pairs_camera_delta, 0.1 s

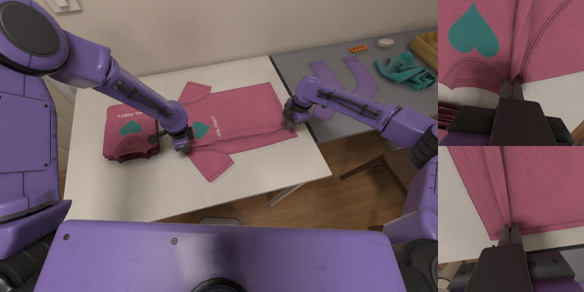R 286 -85 777, 0 45 89, -24 -86 44, 5. L -133 7 730, 0 45 89, 24 87 -44, 5. Base. Head 2 63. Camera 1470, 0 -45 -89

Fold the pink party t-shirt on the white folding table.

R: position x=+1 y=-7 z=-14 rotation rx=-0.2 ry=+0.0 rz=+0.1 grip=-1 | L: position x=+0 y=-7 z=-15 grip=-3 | base forward=+0 left=+0 turn_left=+0.0
